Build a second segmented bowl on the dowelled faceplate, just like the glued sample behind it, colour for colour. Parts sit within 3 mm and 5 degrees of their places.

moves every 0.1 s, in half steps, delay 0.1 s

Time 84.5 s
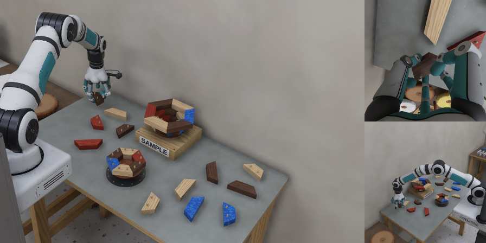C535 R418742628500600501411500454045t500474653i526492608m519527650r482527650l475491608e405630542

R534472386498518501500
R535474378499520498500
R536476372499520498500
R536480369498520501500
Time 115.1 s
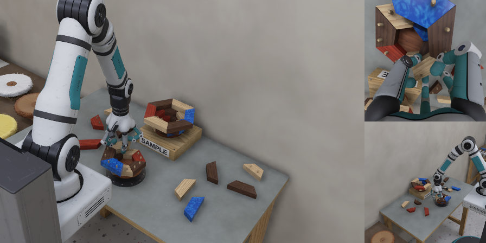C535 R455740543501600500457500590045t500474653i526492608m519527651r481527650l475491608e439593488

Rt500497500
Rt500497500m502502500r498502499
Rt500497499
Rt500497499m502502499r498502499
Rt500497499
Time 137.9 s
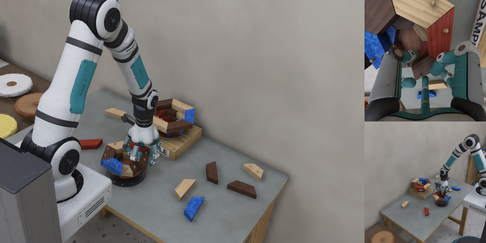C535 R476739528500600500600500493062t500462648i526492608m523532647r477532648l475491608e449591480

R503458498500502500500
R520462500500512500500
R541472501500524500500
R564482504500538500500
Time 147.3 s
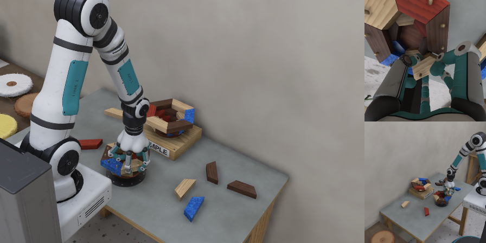C535 R468736514496600504544505410045t500474652i526492608m520528650r482526650l475491608e444584469

hold
hold
R497502502502496499500
R494504509502494499500
R495504506500496500500
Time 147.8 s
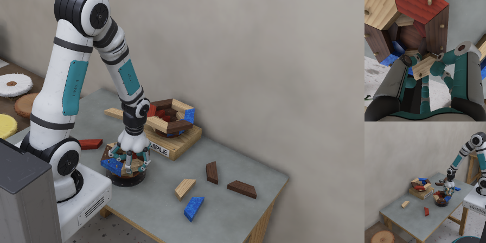C535 R468736514497600504545505411045t500474652i526492608m520528650r482526650l475491608e444585469

R498504501
R500506497
R500508497
R500506497
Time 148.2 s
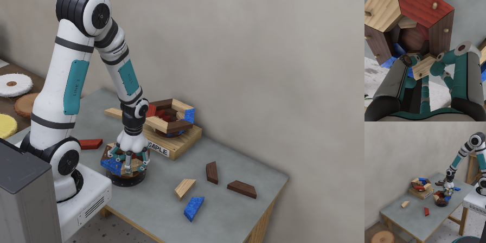C535 R468737516497600504546505412045t500474652i526492608m520528650r482526650l475491608e445585471

hold
hold
hold
R500502497
R500504497
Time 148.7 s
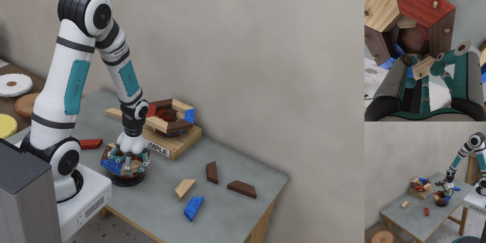C535 R468738515497600504546505412045t500474652i526492608m520528650r482526650l475491608e445586472

R502506499
R502504499
R500502497
hold
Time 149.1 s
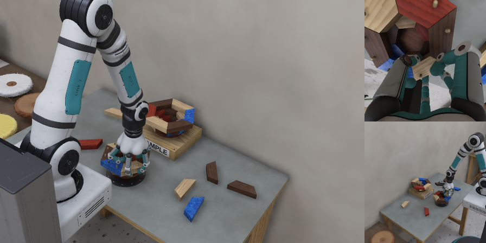C535 R468740516497600504546505412045t500474652i526492608m519528650r482526650l475491608e446586473

hold
Rt500497500m500499500r498502500
Rm499500500
Rt500497500m500499500r498502500
Rt500497499m500499500
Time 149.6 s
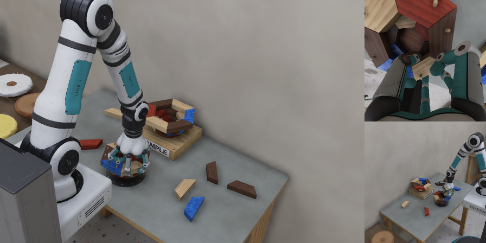C535 R468740515497600504546505412048t500472652i526492608m520528650r481527650l475491608e446587473

Rt500497499m500499500
Rt500497499r501500500
Rt500497499
Rt500497499m500500499
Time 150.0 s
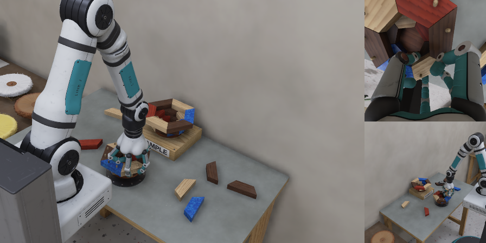C535 R468740515497600504546505412051t500468651i526492608m519528650r480529650l475491608e446587473

Rt500496499
Rt500495500
Rt500494500
Rt500493501
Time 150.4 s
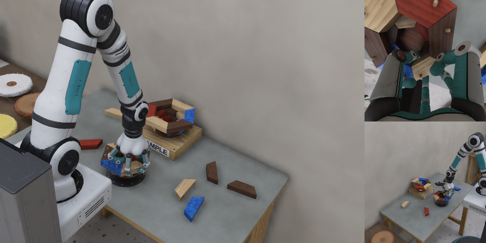C535 R468740515497600504546505412054t500463650i526492608m519528649r481528650l475491608e446587473

Rt500491501m500500501
R500490497
R500480497499500498500
R500466497498500497500
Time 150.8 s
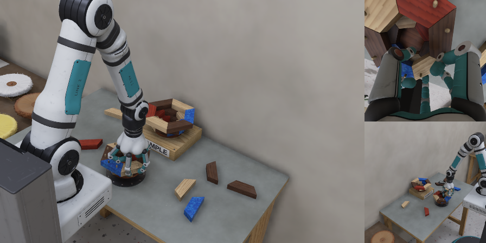C535 R468739516497600504546505412060t500455651i526492608m520528650r481528650l475491608e446586473

R503458498498500497500t500502499m500500499r499500499
R519460498496504498500t500506497m501501498r499501498
R537470499496510498500t500507497m502502498r498502498
R560480500499514498500t500506497m502502498r498501498
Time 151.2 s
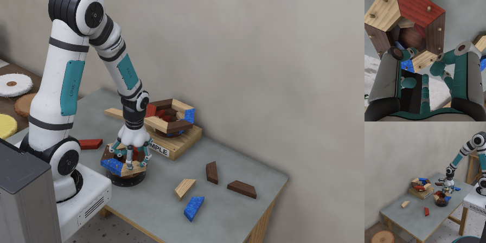C535 R470731515499600501545502411058t500458649i526492608m520528649r480528649l475491608e442583467

R576488500499520498500
R590496499499524498500t500502499
R602504498499526498500t500501499
R613508500499528498500
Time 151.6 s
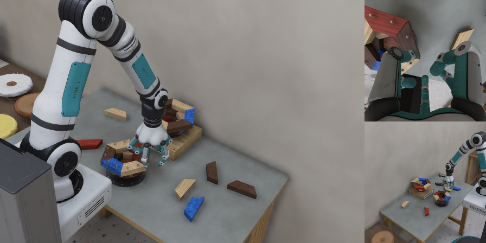C535 R487729516500600501531501405057t500462647i526492608m521530647r479529647l475491608e447585467

R618512500499530498500t500501500
R623516499500532500500
R627520499500532500500
R630522499500532497500
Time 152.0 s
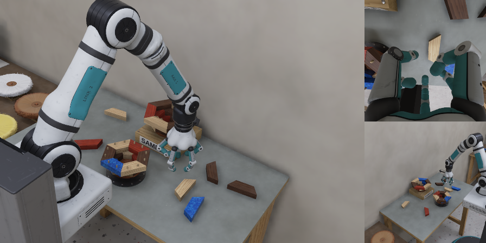C535 R513732516499600500508500400057t500463647i526492608m521530647r478529647l475491608e461591472

R628522500500532497500
R624522501500532497500
R620524499500532497500
R613524500500530497500
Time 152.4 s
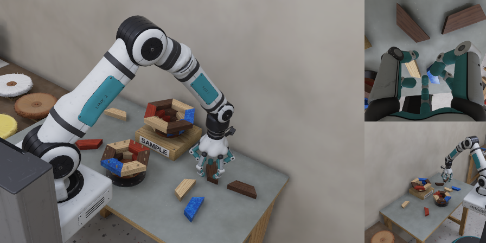C535 R540737516499600500485500401057t500463647i526492608m521530647r478529647l475491608e477603475

R606522500502528499500
R591520501502524499500
R580518499499522498500
R563514500499516498500
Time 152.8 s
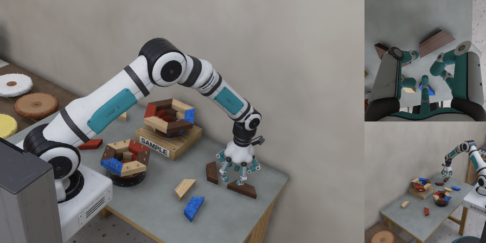C535 R559742516499600500467500405057t500463647i526492608m521530647r478529647l475491608e490616476

R546510500500512497500
R524504499
R507500500
hold
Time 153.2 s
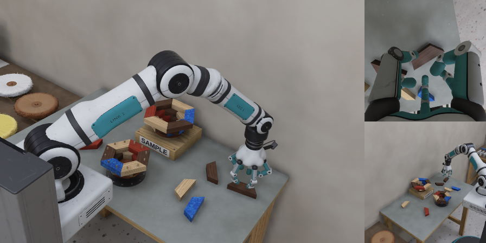C535 R570745516500600500459500409057t500463647i526492608m521530647r478529647l475491608e495625477

hold
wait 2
R497496500
hold
hold
